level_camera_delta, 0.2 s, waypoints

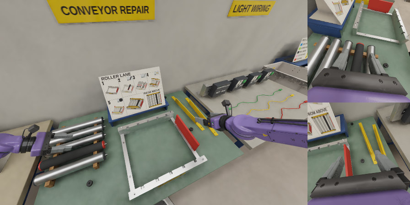R 294 467 369, -23 64 73, 95 0 30, 94. L -440 516 246, 72 59 36, 42 3 -91, 60. Base. Camera 684, 0 69 73, 100 0 0

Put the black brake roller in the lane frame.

R500500500 L491532492494506505500 B500500500
